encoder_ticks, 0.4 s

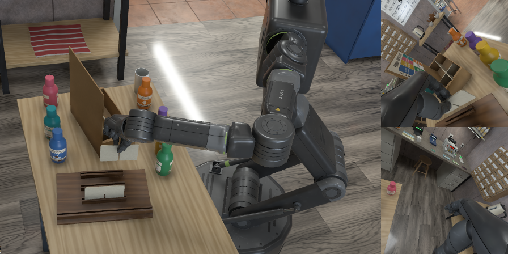R joints 118 19 -79 86 -102 96 -115, 516 -31 382, 0 0 -100, 100 0 0, 96, tips 15 -12 123, 21 106 124, 4 106 125, -13 107 122, -28 104 102. L joints 111 88 -113 90 128 -61 -78, 426 463 116, 19 0 -98, -42 90 -8, 0, tips 15 -38 124, 24 -50 126, 7 -52 125, -9 -40 58, -21 -40 53. Torso joints 272. Base. Camera 238 1414 1117, 1 -73 -68, -98 -14 14
3393,2266,1151,3022,888,3143,736,96,15,-12,123,21,106,124,4,106,125,-13,107,122,-28,104,102,3309,3051,762,3072,3504,1358,1156,0,15,-38,124,24,-50,126,7,-52,125,-9,-40,58,-21,-40,53,272,0,0,2048

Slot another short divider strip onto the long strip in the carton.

3392,2265,1150,3020,887,3142,735,96,15,-12,123,21,106,124,4,106,125,-13,107,122,-28,104,102,3310,3035,813,3264,3357,1456,1458,0,16,-49,121,22,-44,124,6,-47,123,-10,-41,56,-21,-41,51,272,0,0,2048
